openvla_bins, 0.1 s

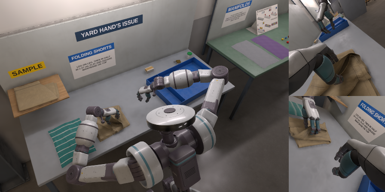R -5 32 1861, -2 68 73, -92 -30 25, 30, tips 21 33 153, 30 83 155, 6 84 154. L -256 196 1805, 7 62 78, -72 58 -39, 59, tips 22 -17 154, 30 -97 155, 6 -97 155. Base. Camera 2328, 2 -68 -73

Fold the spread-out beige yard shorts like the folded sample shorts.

128 128 128 128 128 128 64 128 128 128 128 128 128 128 128 128 129 128 128 128 128 128 112 128 128 128 128 129 128 128 129 128 128 128 128
